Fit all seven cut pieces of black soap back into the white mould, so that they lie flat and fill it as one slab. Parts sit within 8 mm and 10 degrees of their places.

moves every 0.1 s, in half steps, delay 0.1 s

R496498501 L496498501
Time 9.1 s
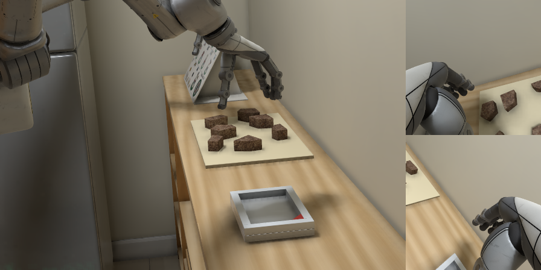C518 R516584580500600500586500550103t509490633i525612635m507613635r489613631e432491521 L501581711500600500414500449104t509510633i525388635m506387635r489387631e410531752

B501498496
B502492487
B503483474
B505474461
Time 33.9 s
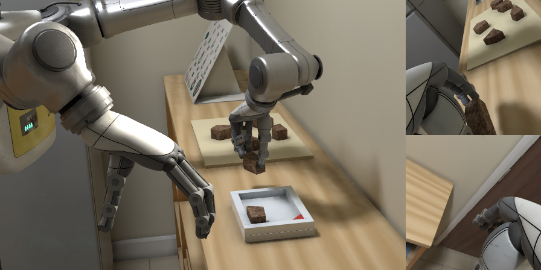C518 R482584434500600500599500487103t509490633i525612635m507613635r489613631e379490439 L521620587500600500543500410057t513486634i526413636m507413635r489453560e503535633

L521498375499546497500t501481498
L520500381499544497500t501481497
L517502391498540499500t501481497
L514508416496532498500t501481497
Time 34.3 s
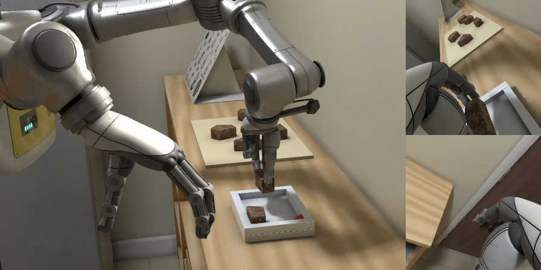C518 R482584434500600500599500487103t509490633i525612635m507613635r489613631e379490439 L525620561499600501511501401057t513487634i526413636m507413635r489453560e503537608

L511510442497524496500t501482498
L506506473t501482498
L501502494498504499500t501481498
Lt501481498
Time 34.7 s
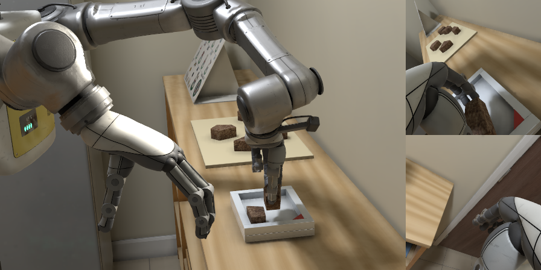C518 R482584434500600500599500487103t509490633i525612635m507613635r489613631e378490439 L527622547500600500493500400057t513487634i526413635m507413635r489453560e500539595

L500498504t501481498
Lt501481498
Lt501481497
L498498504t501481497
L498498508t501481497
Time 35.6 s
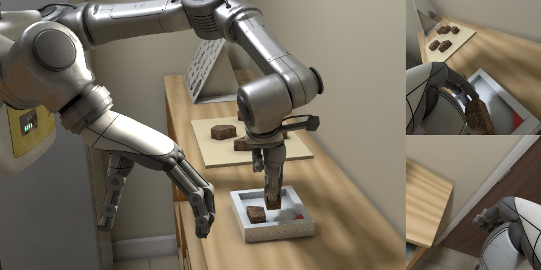C518 R482584434500600500599500487103t509490633i525612635m507613635r489613631e379490439 L527623547500600500493500400057t513487634i526413635m507413635r489453560e500539596

Lt501481498
L499500502501500498500t501481498
L499506502t501481498
L497514501t501481498
L496518503t501481497
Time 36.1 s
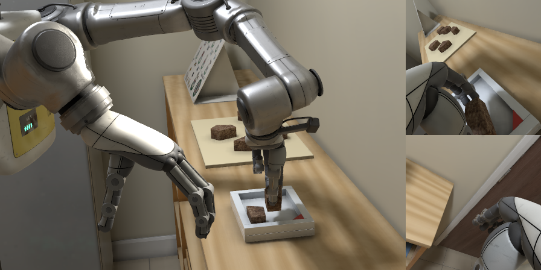C518 R481584434500600500599500487103t509490633i525612635m507613635r489613631e379490439 L527624547500600500493500400057t512487634i526413635m507413635r489453560e500540595

L496518503t501481497
L496518503t501481497
L497520501t501481498
L497522501t501482498
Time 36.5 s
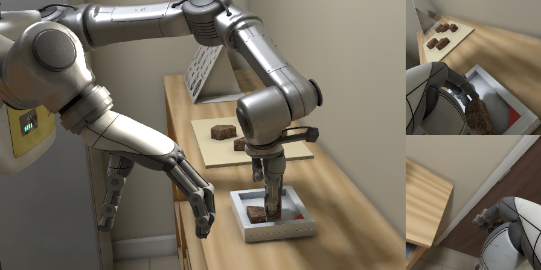C518 R481584434500600500599500487103t509490633i525612635m507613635r489613631e379490439 L527629547500600500493500400057t513486634i526413635m507413635r489453560e500543594

L497522501500502500500t501481498
L497516501t501481498
L497506501t501481498
Lt501481498
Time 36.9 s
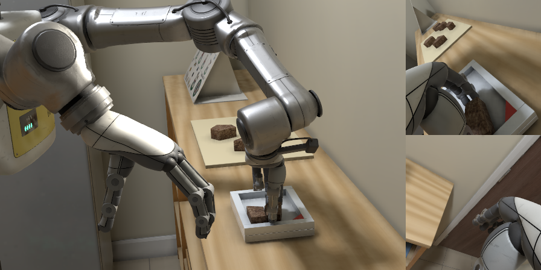C518 R482584434500600500599500487103t509490633i525612635m507613635r489613631e379490439 L527632547500600500492500400057t513487634i526413635m507413635r489453560e500545593

Lt501481498m499510499
Lt501481498
Lt501490499i500504500m500505499
Lt500499500i500501500m500501500
Lt500501500i500499500m500500499
Lm500499500
Lt500501500i500499500
L497496501i500499500m500499500
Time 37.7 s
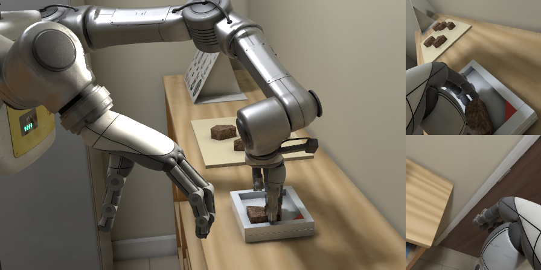C518 R482584434500600500599500487103t509490633i525612635m507613635r489613631e379490439 L527632547500600500492500400061t512489634i526412636m507411635r489453560e500546593

L495484504t499504500i500496500m500496500
L492464510500496500500t499506500i500492500m500493500r500502505
L485452524500486500500m500493500r500503507e503468520
L470460545497466501500r500503507e509474542
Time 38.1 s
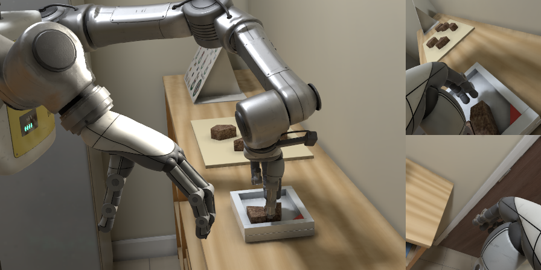C518 R482584434500600500599500487103t509490633i525612635m507613635r489613631e379490439 L525626549501600500497500400074t511494634i526405636m507405635r489455565e500541596

L457474565499450502500r500501505
L450486578499442502500r500500504
L449494579499440502500
L451498580501440503500
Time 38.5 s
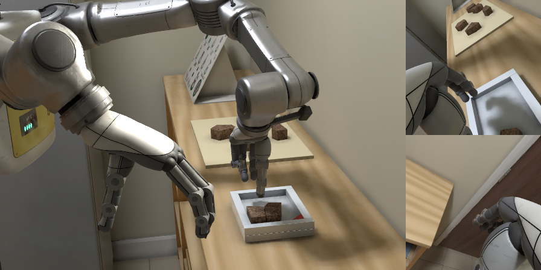C518 R482584434500600500599500487103t509490633i525612635m507613635r489613631e379490439 L518623561501600499529499404076t511495634i526404636m507403635r489456570e503539607

L456498583501438503500
L462500589501438503500
L470500591501438503500
L477500592501440503500
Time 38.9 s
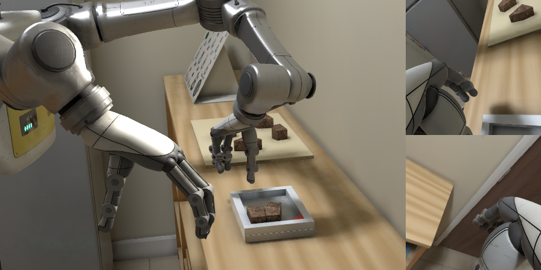C518 R481584434500600500599500487103t509490633i525612635m507613635r489613631e379490439 L509623580501600500571499429076t511495634i526404636m507403635r489456571e504540633

L483500593499440502500
L489500594499440502500
L494500595501440503500e465498604
L496500594501440503500
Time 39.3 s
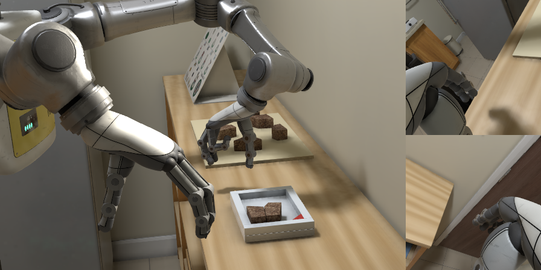C518 R482584434500600500599500487103t509490633i525612635m507613635r489613631e379490439 L507623597501600499592499460076t511495634i526404636m507403635r489456571e500541651

L501498594500440500500
L504498593500440500500
L508500593500440500500
L511500593500440500500
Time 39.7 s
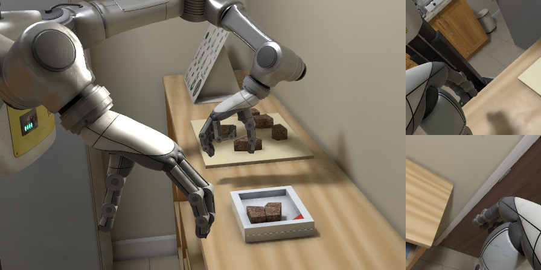C518 R481584434500600500599500487103t509490633i525612635m507613635r489613631e379491439 L508623618500600500600500508076t511495634i526404636m507403635r489456571e487540678

L513500592500442500500
L517498589500442500500
L520498588500442500500
L523498588500440500500
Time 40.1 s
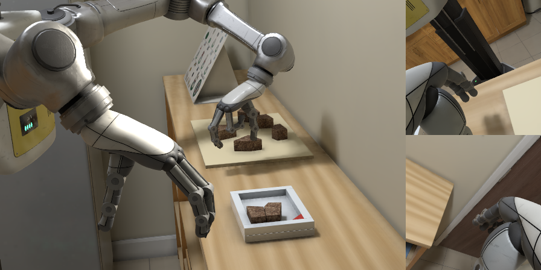C518 R481584434500600500599500487103t509490633i525612635m507613635r489613631e379491439 L512623635500600500590500544076t511495634i526404636m507403635r489456571e478540689

L526500585500440500500e453496540
L532498584500442500500
L536498584501442498500
L540500581501442498500
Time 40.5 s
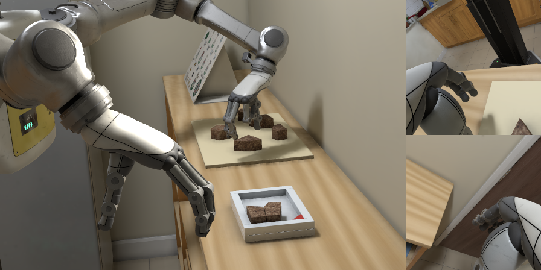C518 R481584434500600500599500487103t509490633i525612635m507613635r489613631e379491438 L519623655500600500559501581076t511495634i526404636m507403635r489456571e465540700

L542500578501440498500
L545498575501440498500
L548498574501440498500
L552500572501442498500
